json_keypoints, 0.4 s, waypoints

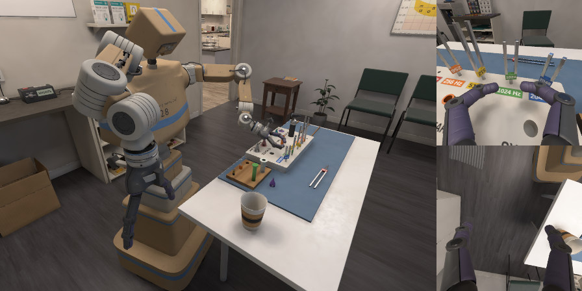R 418 -527 251, 0 0 -100, 0 100 0, 126, tips 0 -74 146, 0 74 147. L 603 238 91, 93 -1 -36, 0 -100 1, 34, tips 0 26 130, 0 -25 130. Base. Camera 692 -802 634, -35 80 -49, 91 41 2
{"right": {"points": [417.8, -527.6, 371.1, 417.5, -600.3, 251.0, 417.6, -454.2, 251.3], "thumb": [0.0, -74.4, 146.1], "index": [0.0, 73.6, 146.7]}, "left": {"points": [490.9, 239.3, 134.8, 602.6, 211.6, 91.6, 602.8, 265.3, 91.0], "thumb": [0.0, 25.6, 130.2], "index": [0.0, -24.7, 130.4]}, "base": [0.0, 0.0, 0.000]}

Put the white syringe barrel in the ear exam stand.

{"right": {"points": [417.7, -527.1, 371.3, 417.4, -600.0, 251.2, 417.5, -453.9, 251.4]}, "left": {"points": [433.1, 262.0, 188.6, 530.9, 235.1, 119.0, 530.5, 289.3, 118.6], "thumb": [0.0, 25.6, 130.8], "index": [0.0, -24.8, 130.3]}}
